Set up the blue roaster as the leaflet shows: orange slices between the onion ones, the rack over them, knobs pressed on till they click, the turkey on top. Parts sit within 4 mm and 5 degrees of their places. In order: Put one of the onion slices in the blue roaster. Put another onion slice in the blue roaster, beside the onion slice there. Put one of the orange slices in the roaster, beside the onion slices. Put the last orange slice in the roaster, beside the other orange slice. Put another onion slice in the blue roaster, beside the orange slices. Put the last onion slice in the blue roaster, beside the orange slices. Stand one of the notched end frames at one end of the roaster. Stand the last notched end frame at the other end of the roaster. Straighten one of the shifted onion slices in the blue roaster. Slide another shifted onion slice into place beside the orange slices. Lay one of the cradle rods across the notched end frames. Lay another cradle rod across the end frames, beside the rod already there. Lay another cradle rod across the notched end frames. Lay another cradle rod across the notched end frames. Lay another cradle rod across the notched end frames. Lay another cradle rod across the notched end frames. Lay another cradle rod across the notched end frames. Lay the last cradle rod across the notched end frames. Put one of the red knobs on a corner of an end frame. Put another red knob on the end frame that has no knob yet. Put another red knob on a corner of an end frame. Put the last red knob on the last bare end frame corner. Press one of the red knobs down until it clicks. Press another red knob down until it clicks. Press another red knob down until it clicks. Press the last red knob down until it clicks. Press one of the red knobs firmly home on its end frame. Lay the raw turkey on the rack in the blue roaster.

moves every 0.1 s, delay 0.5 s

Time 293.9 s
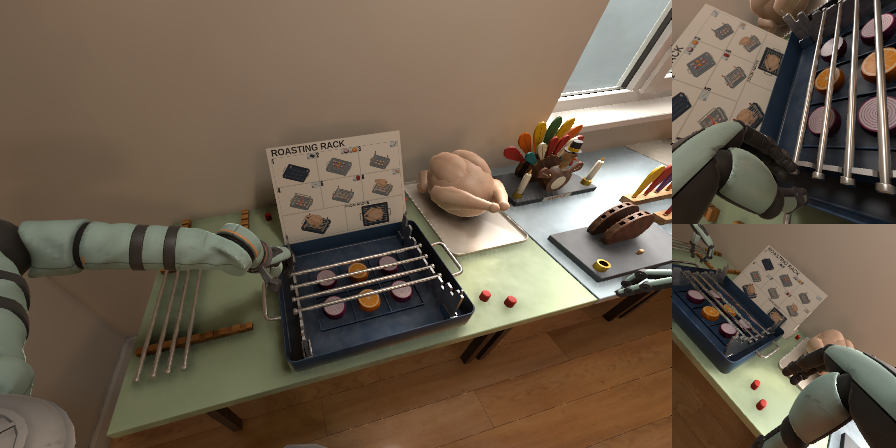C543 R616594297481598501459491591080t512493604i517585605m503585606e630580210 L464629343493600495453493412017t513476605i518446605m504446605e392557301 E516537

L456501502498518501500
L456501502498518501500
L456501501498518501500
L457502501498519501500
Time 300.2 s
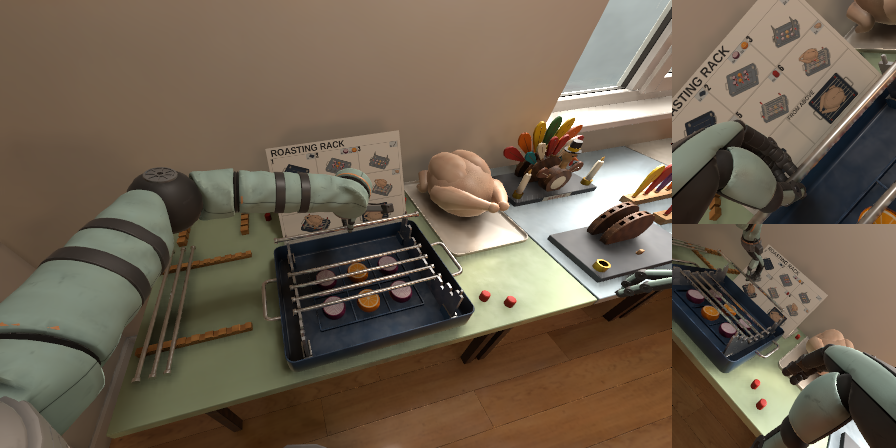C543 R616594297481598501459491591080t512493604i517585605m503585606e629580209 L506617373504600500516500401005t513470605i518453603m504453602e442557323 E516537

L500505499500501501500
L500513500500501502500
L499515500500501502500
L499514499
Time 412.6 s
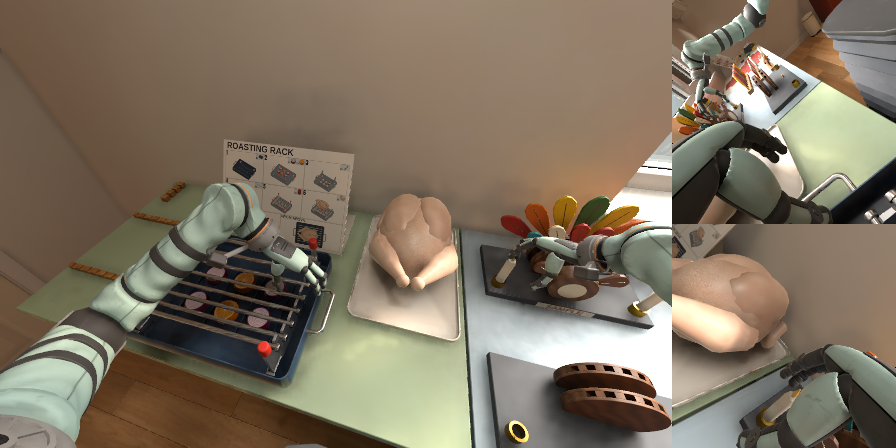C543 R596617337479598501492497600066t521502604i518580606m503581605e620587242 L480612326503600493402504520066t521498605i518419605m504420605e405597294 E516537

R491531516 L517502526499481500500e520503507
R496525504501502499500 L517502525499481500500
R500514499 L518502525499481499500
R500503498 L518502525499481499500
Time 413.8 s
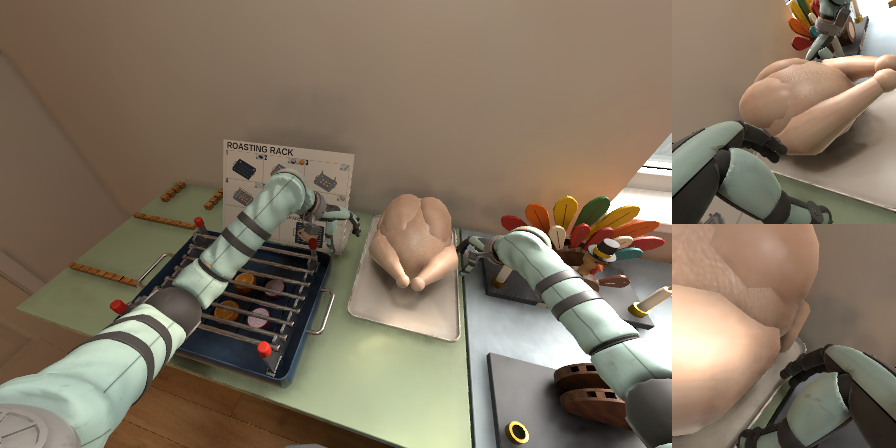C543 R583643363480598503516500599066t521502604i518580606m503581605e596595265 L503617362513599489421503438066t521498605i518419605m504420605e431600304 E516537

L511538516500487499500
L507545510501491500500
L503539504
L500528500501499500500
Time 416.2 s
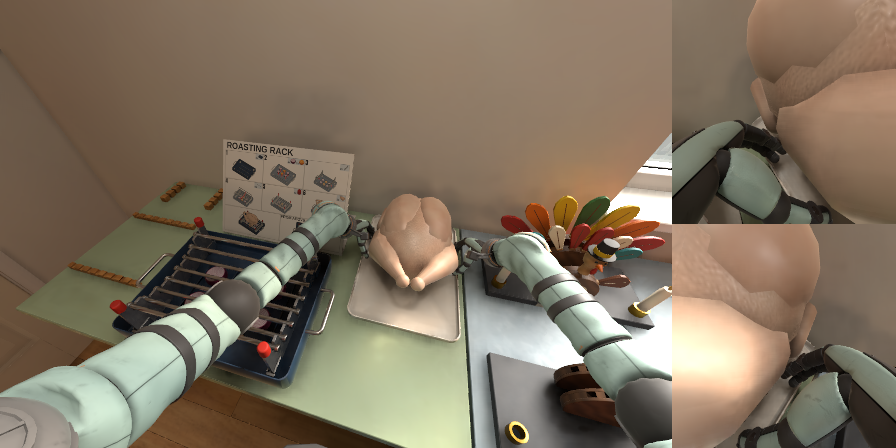C543 R579645364467594505516500599066t521502604i518580606m503581605e594596265 L520645381530594487459500409066t521498605i518419605m504419605e455598306 E516537

R491495500501500505500 L507495496498501495500t500499499i501501500
R492490500501499503500t501500501i501500500 L506491496t501497499i503501500m500499501
R493486500t503500501i503499500m502501499 L505486495t503495498i505501500
R494482500t505500501i505499501m504502499 L505482495t505497499i507501500m501497501
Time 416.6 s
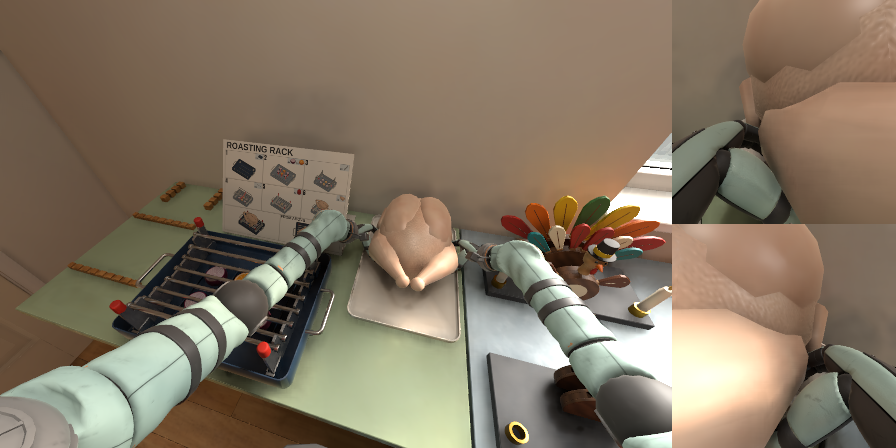C543 R572647366448585508516500599066t521502604i518581606m503581605e590597267 L527647380548585479460500408066t521498605i518419605m504419605e458598305 E516537

R494478499t509502500i507498501m505504499 L505478495t507500499i510500501m502497500
R493475498t508504500i509497502m504505499 L504475495t505505500i511499501m503497499
R493474497t507506499i510496502m503506500 L503473494
R492479497 L503477493
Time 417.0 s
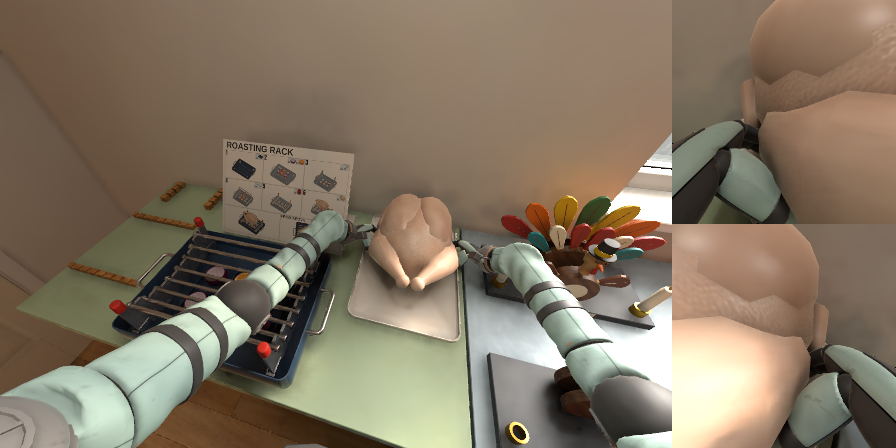C543 R571647366441581509517501599066t519502604i516581605m502580606e589598266 L528647379554581476460499408064t519497604i515420605m503420605e459598305 E516537

hold
R493487499 Lt505499501i502501499m498501499
L505487496t507498501i503499498m496502499
L505486496t510496501i504498498m496502499
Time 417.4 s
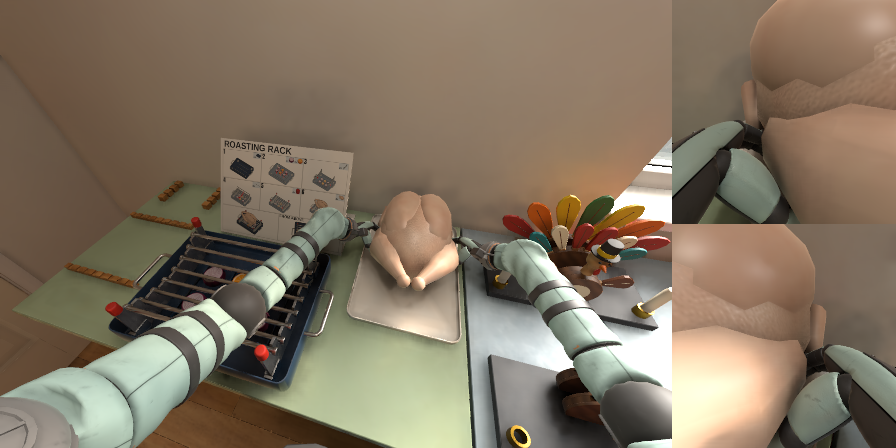C544 R570644364441580509517502599067t518501605i516582605m505580605e591598262 L528644377553581475461498408063t519495603i516419605m503418606e456599302 E516537

Lt510494501i508498499m498500500
Lt509491501i511499500m501499500
R492484498 L504484496t508490500i511499501m502499501
R492483498 L504482496
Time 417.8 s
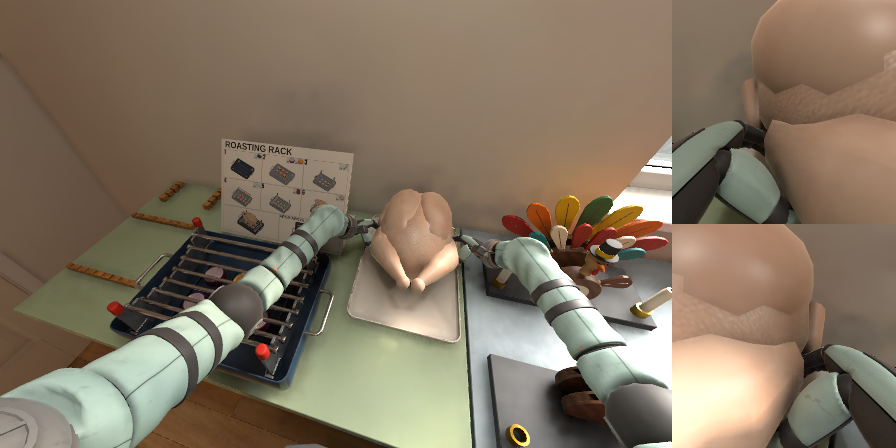C544 R570642365442581509517501599065t518505604i518583606m507582606e591598263 L527642377553581476461498408067t518499604i516419606m504419605e455599303 E516537

R492481498 L505480496
R492479498t506495500i499500499m495497499 L505478495
R492476498t510492500i499503498m493495499 L505474495
R492473498501498500500t512491499i501504498m492495499 L504472495
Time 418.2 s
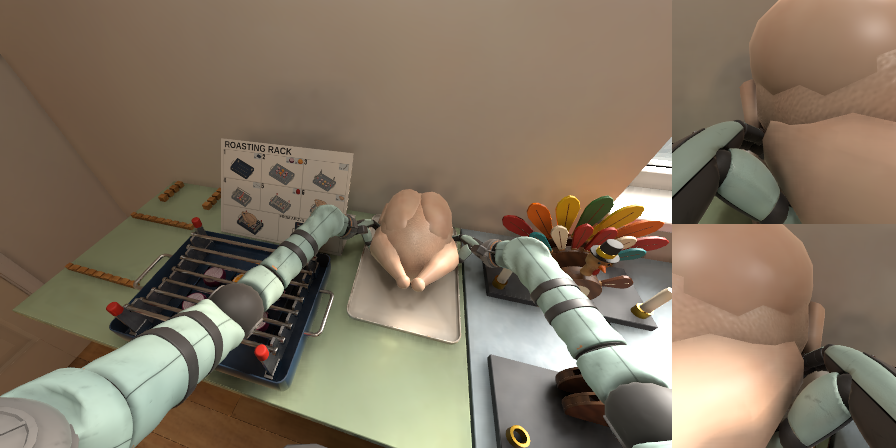C544 R571642364442581509517502598065t518505604i518583606m506582606e591598262 L527642377553581475460498409066t517498605i515418604m501420605e455599302 E516537

R493471498t512495499i506502498 L504469496502501499500
R493468499t513502499i510500499m500502500 L504467496
R493466499t512504499i511499500m504503501 L504463495502501499500
R493463499500499500500 L504461495
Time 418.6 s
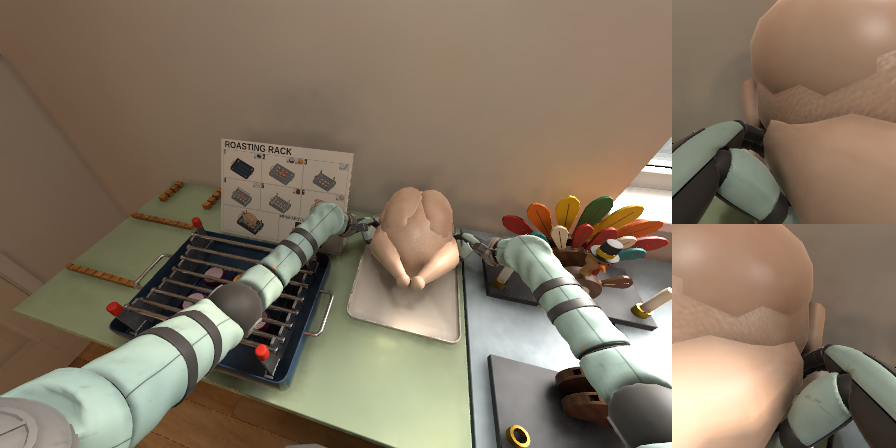C544 R570639364442581509517501598065t517504604i517583606m505582605e592597262 L527640377553581475460498408063t517494605i516416605m503420606e455599302 E516537

R492461498 L505460495501500499500
R492460497t508501500i503499502m504502500 L504459494
R492461495501499500500t510501499i505494503m505502500 L504459492
R491461493t513501498i506491503m507503499 L503460490502501499500
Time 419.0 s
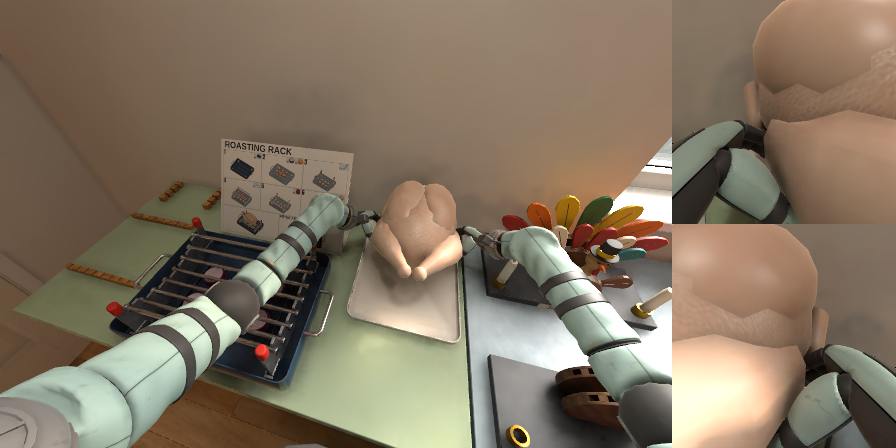C544 R570633364441580508516502599069t517497605i514581604m498577604e594596262 L527633377552581474460497408062t517493605i516417605m503420606e453598303 E516537

R489462489500498500500t516501498i509491503m506505499 L501461486
R488464485i509490502m505507498 L500462481502502499500
R487468480501498500500i509488501m503510498 L500466477
R486473477 L499470474502501498500t506506499i503503501m501499500
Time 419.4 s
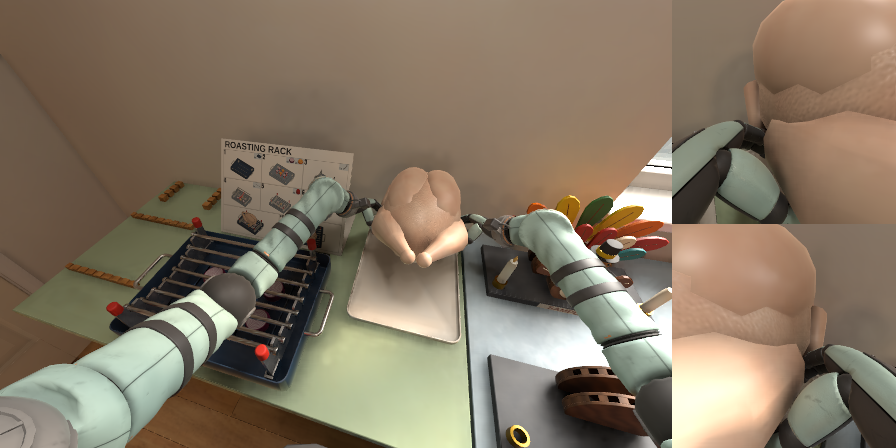C544 R570622364441580507517503599068t518501604i515582604m502580605e598592262 L527622377552581473461495408062t517493605i516417605m503420606e452596305 E516537

R486478475 L499476472501501498500t511507498i504505501
R486481475 L498480472t514506498i507506501
R486484477 L498484474t514502499i510504501
R487486479 L499486476t511501499i510502500m501497499
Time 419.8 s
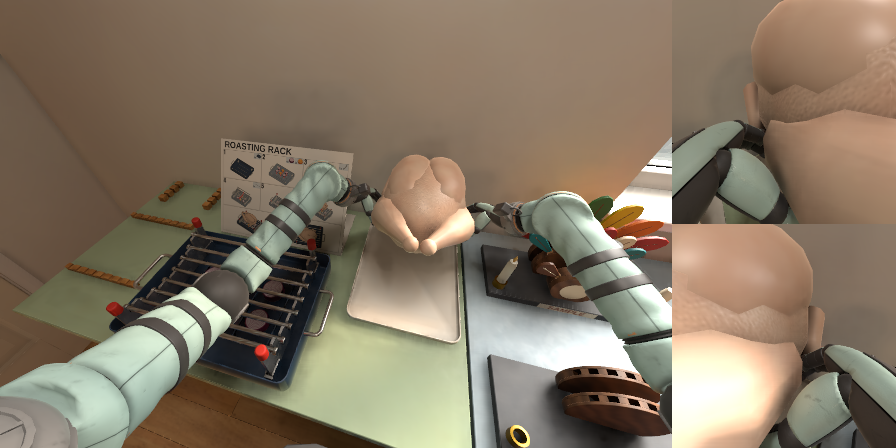C544 R569612360440580506517505598066t522502604i517582606m506578605e602590261 L526612373551582473461494408062t517493605i516417605m503420606e449595306 E516537

R487488481 L500487478i510500500m501495498
R488488484 L500488480
R489488486501498500500 L501488482
R489488488 L502488485
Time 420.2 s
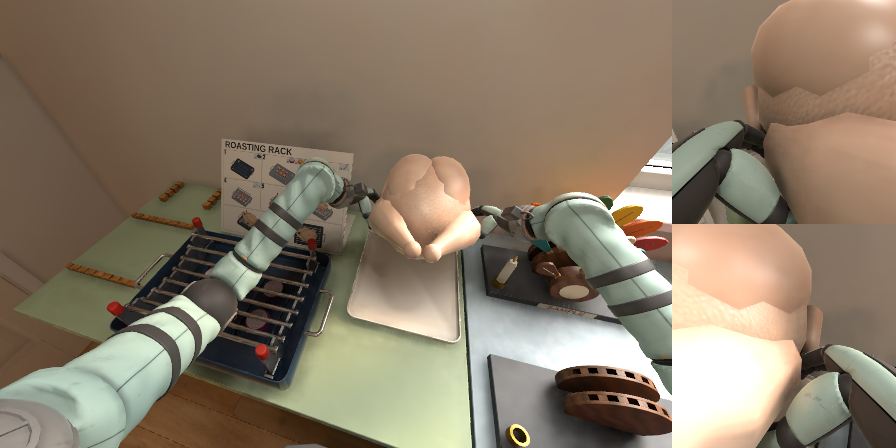C544 R567607352440580507518505598066t524502604i519580606m507580605e607591255 L524607365552581472461494408066t516499604i514420605m503420606e443599304 E516537

R490488490 L503488488
R491489493 L503488489502502499500
hold
hold
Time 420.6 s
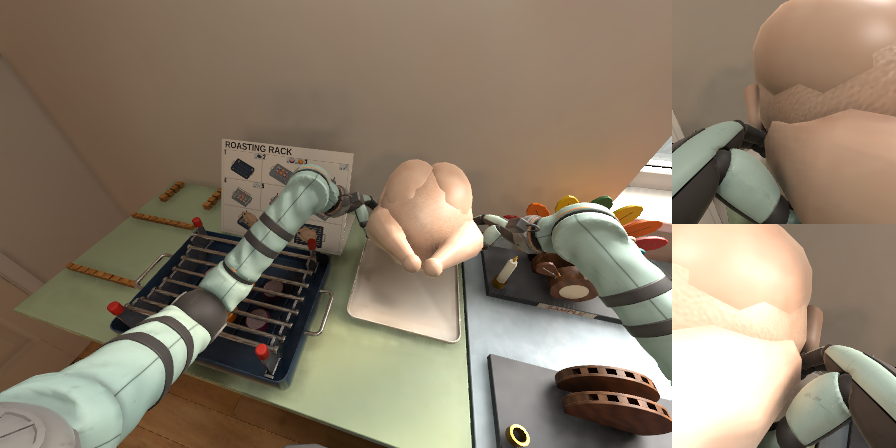C544 R565606344440580506517505598066t524501604i519580606m507580605e610592250 L521606357552581473461494408066t519500604i515421605m504421605e439602301 E516537

hold
B499501499
R492488497 B497504496
B495509491
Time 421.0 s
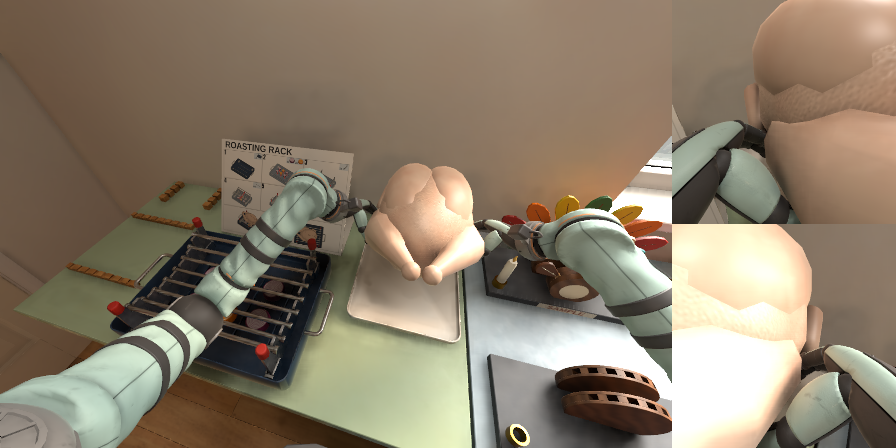C544 R564606341440580506518506598066t524502604i519581606m507580605e612593248 L520606354551581472461493408066t519500604i515420605m503420604e437603300 E516537

B492515487
B488520483
B485525478
B483530473
B481534469
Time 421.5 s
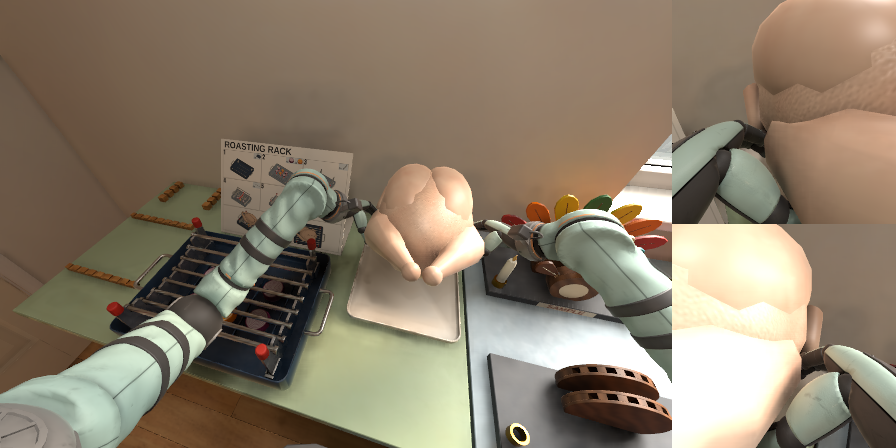C544 R564607341440580506517506598066t524502604i519581606m507580605e611593247 L520606353551581472461493408066t519499604i515420605m503420604e437603300 E516537

B479538466
B476542463
B474546459
B473549456
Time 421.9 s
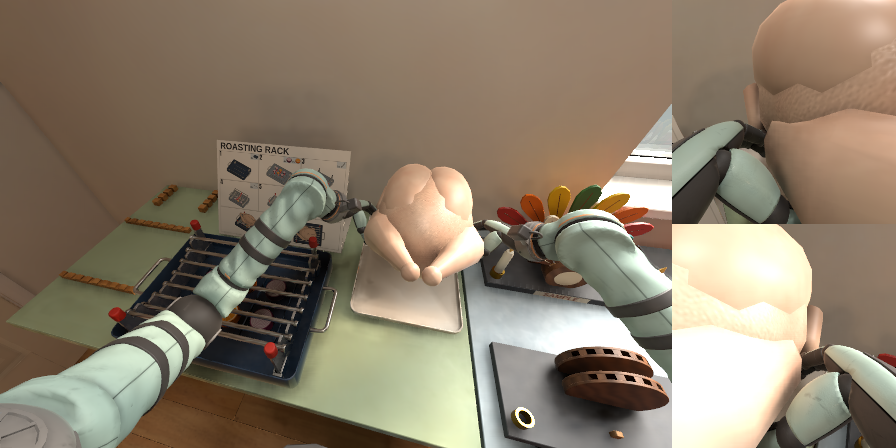C544 R563606340440580506517506598066t524502604i519581606m507580605e611593247 L520606353551581472461493408066t519499604i515420605m503420604e436603300 E516537

B471553453
B470556451
B469558449
B467560447
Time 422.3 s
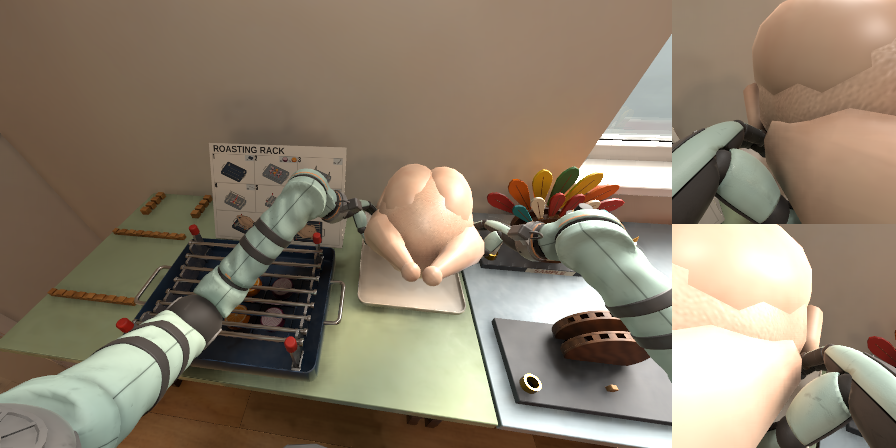C544 R564607340440580506517506598066t524502604i519581606m507580605e611593247 L520606353551581472461493408066t519499604i515420605m503420604e436603300 E516537

B466562445
B466563444
B466563444
B466563444
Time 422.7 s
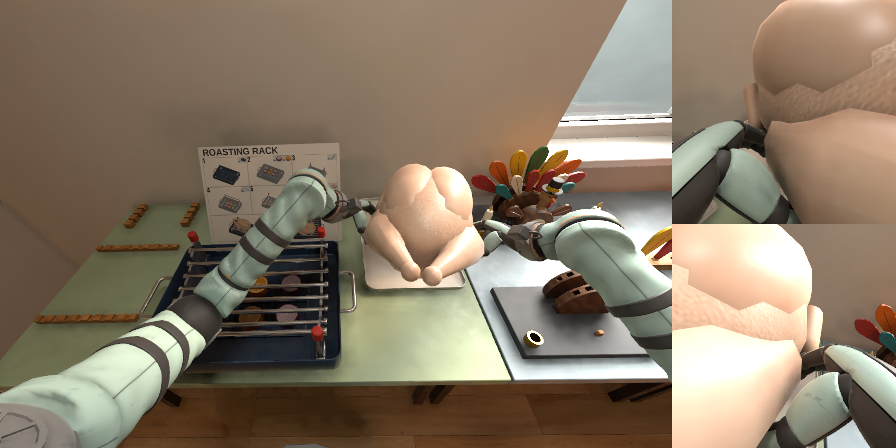C544 R564606341440580506517506598066t524502604i519581606m507580605e611593248 L520606353551581472461493408066t519499604i515420605m503420604e437603301 E516537

B466564444
B466564444
B467562445
B468560447
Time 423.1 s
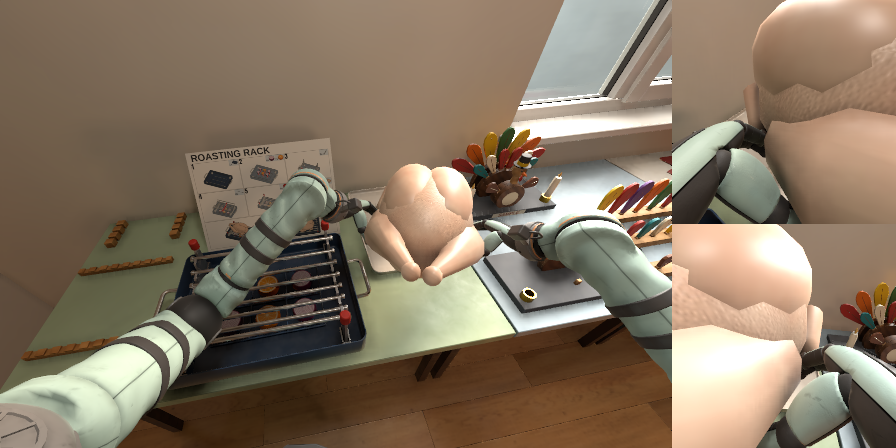C544 R564606341440580506517506598066t524502604i519581606m507580605e611593248 L520606354551581472461493408066t519499604i515420605m503420604e437603301 E516537

B468559448
B469557450
B471554452
B473551455
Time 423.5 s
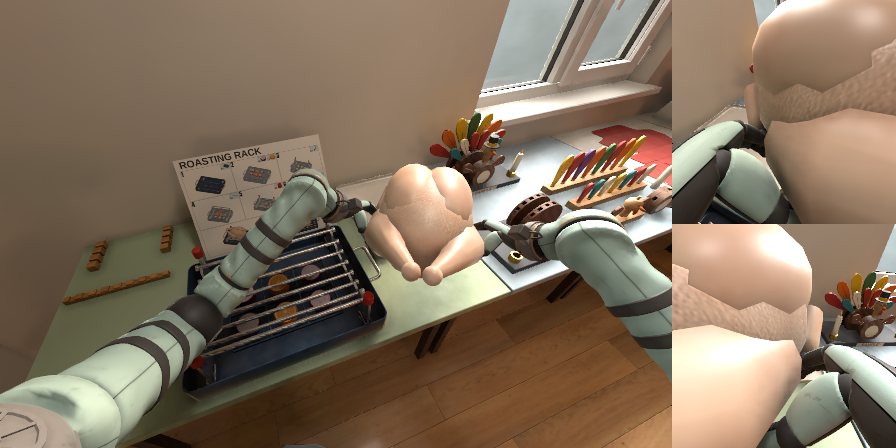C544 R564606341440580506517506598066t524502604i519581606m507580605e611593248 L520606354551581472461493408066t519499604i515420605m503420604e437603301 E516537

B474547458
B475543461
B478540464
B480536468
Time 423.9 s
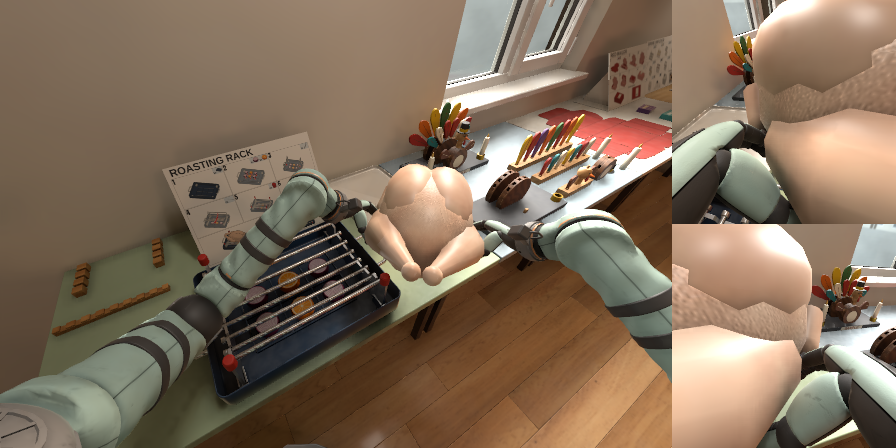C544 R564606341440580506517506598066t524502604i519581606m507580605e609593245 L520606354551581472461493408066t519499604i515420605m503420604e436603301 E516537

B482531472
B485526476
B488522481
B490517485
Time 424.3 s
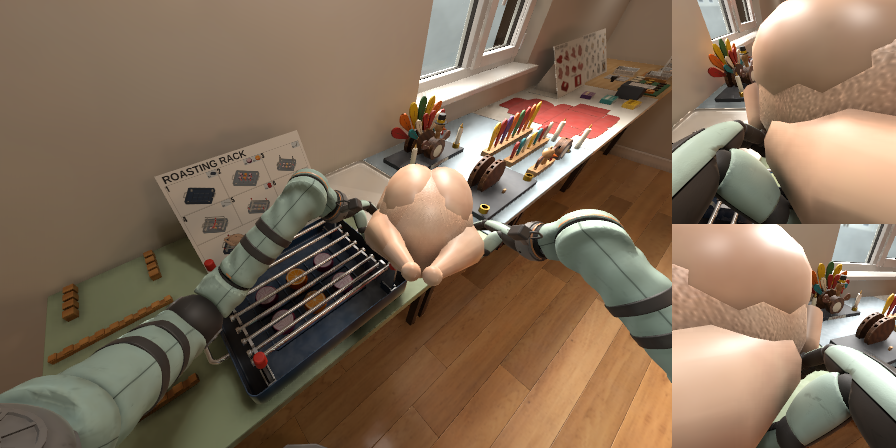C544 R564606341440580506517506598066t524502604i519581606m507580605e612593248 L521606354551581472461493408066t519499604i515420605m503420604e438603300 E516537

B493512489
B496506494
hold
hold
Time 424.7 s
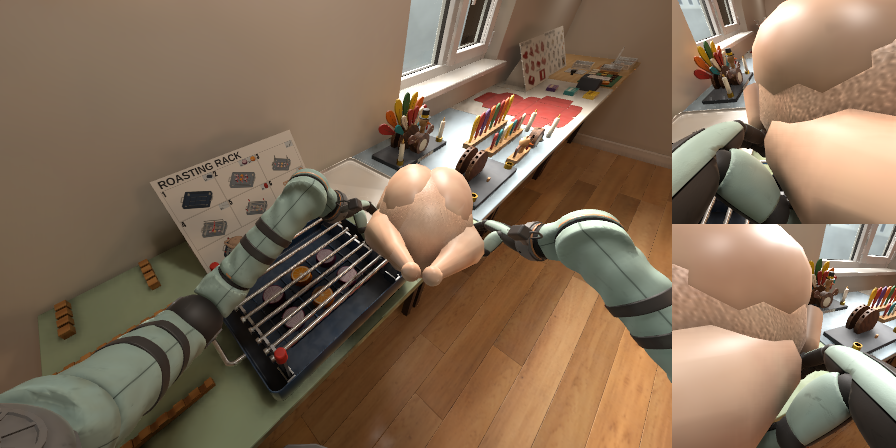C543 R564606341440580506517506598066t524502604i519581606m507580605e613593248 L521606354552581472461493408066t519499604i515420605m503420604e438603301 E516537

hold
hold
hold
R489487497 L501487494
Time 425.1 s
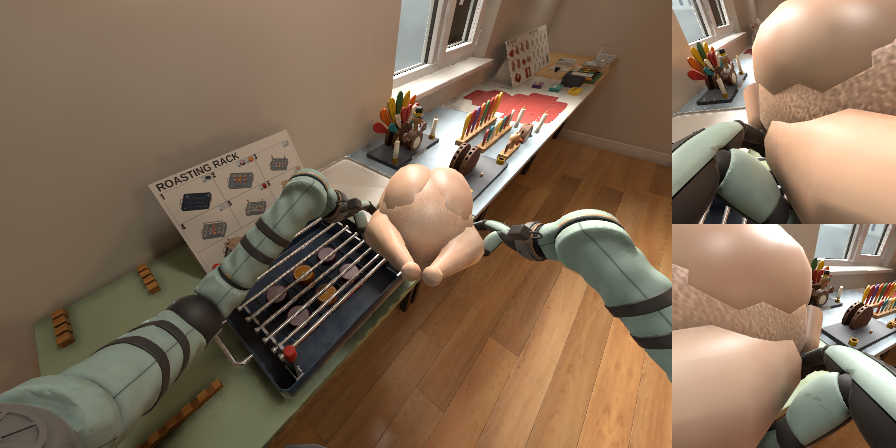C544 R564606341440580506518506598066t524502604i519581606m507580605e613593248 L521606354552581472461493408066t519499604i515420605m503420604e438603301 E516537

R489488497 L499487495502502499500
R487489496502499500500 L498488496502503499500
R485489496502500500500 L496488497
R482489496502501500500 L493488497502504499500
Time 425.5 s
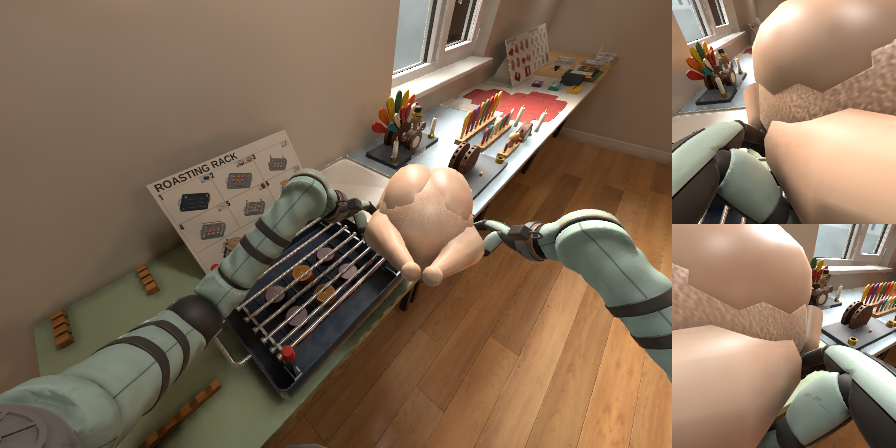C544 R564607341440580506517506598066t524502604i519581606m507580605e611593247 L520606353551581472461493408066t519499604i515420605m503420604e437603300 E516537

R480488496502501499500 L491488497502505498500
R477489495502501499500 L488489498503505498500
R473489495502502500500 L486489498503505499500
R471490495502503500500 L483490499502506499500
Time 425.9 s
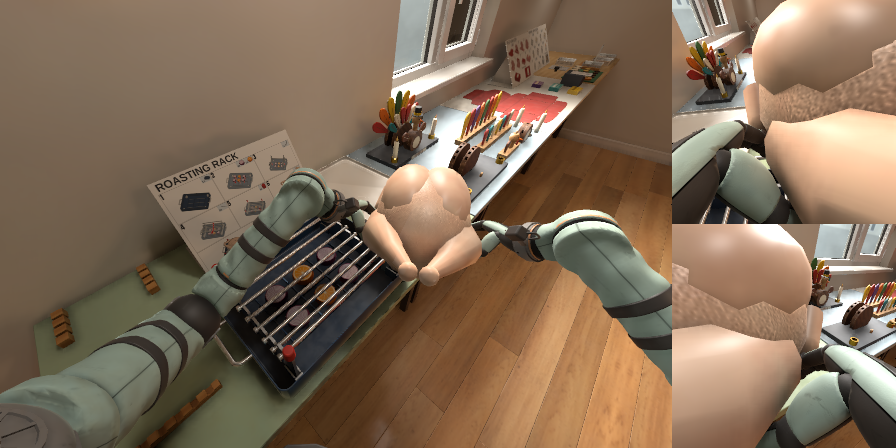C544 R563606341440580506518506598066t524502604i519581606m507580605e611593248 L519606354551581471460493409066t519499604i515420605m504420604e436603300 E516537

R469490495502503500500 L482490500502507498500
R467491494502504500500 L481490500502507498500
R466491494502504500500 L480489500502507499500
R466490494502504500500 L479490499502507499500e494495503
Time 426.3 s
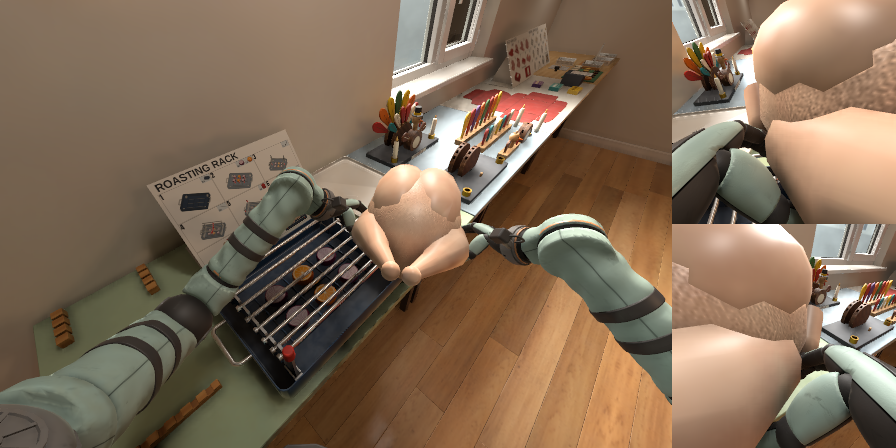C544 R557607340441580509522506597066t524502604i519581606m507580605e610595249 L514606355550581469456493411067t520499604i516420605m504420604e433602300 E516537

R467490494502504500500 L480490499502507499500e496495502
R467491494502504500500 L481490500502507499500e495493504
R467490494502504499500 L481489500502508499500e495492505
R467491493502504499500 L481490499502508499500
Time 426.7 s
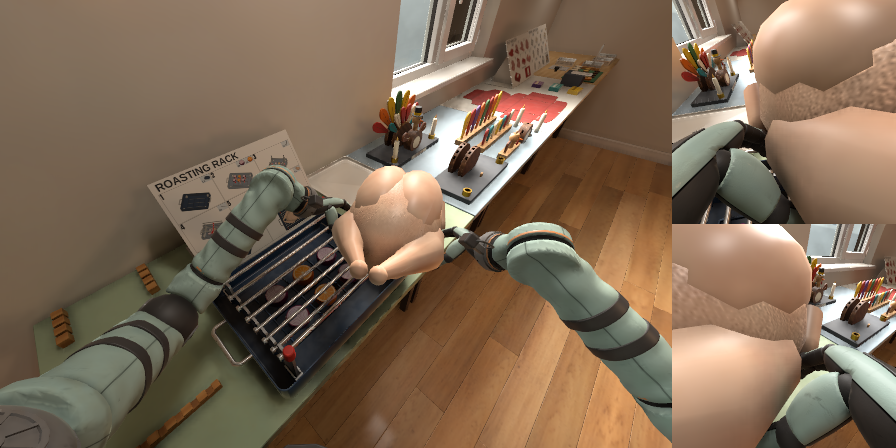C544 R548608339441580513529506596066t524502604i520581606m507580605e605598251 L506607356548581466450494414067t520499604i516420605m503419604e427601300 E516537

R467490494502504500500 L481490500502507499500
R467491494502504500500 L481490500502507499500
R468491494502504500500 L481490499502508499500
R468491494502504500500 L482490499502508498500
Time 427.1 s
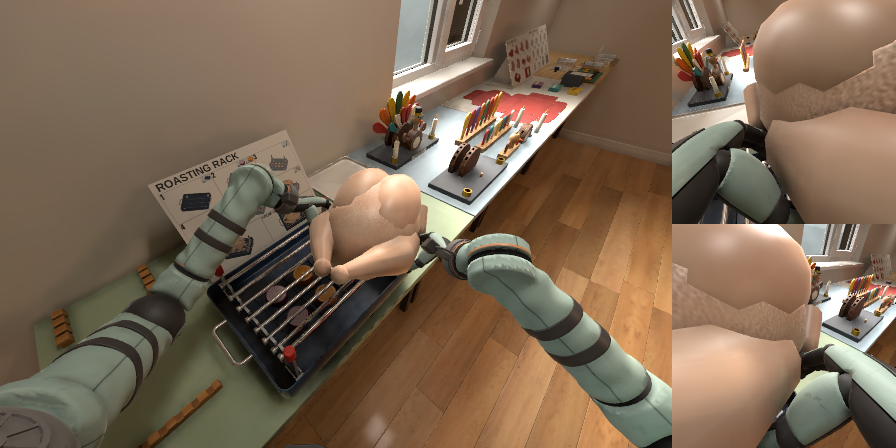C544 R534609337443580519538506592066t524501604i520580606m507580605e597602255 L494608359545581462442493418067t520499604i516420605m504419604e423600299 E516537

R468491494502504500500 L482490499502507499500
R468492494501504500500e478491517 L482490499502507499500
R469493494501504500500e481488518 L483492499502507499500
R470496495502504500500e477494512 L484496499502507499500
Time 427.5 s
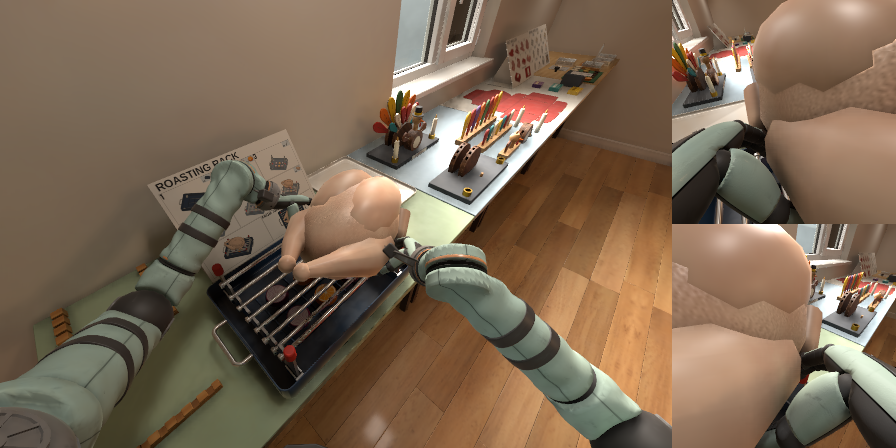C544 R524609336445580523545505589066t524501604i520580606m507580605e587605259 L485609361541581458436493423067t520499604i516420605m504419604e419597299 E516537

R472500495502504500500e475498508 L485499499502507499500
R476504495502503500500 L488503498502506499500
R481507496502502500500 L492506497503505499500
R486508497 L496508496503504499500
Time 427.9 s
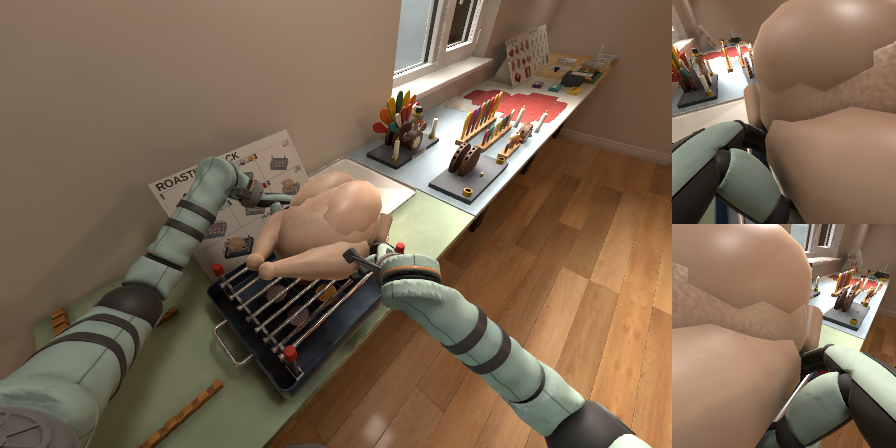C544 R510611334447580528553506585066t524501604i520580606m507580605e576606262 L473610363537581454429493430067t521499604i516420605m503419604e416595300 E516537

R490507497502500500500 L499507496502503499500
R494506497 L502505496502503499500
R496504498 L504503495
R497501498e500495505 L505501495
